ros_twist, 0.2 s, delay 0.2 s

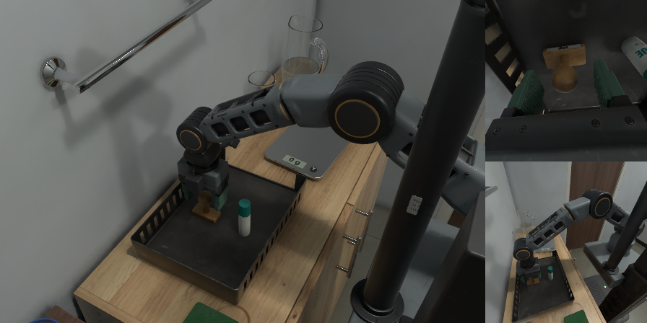R 40 576 72, 0 -1 -100, 4 -100 1, 66. Camera -530 173 821, 64 35 -68, 48 -88 0

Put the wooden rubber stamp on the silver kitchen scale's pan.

twist: {linear: {x: 0.002, y: 0.000, z: -0.018}, angular: {x: -0.02, y: 0.04, z: 0.00}}
gripper: {position: 0.026}
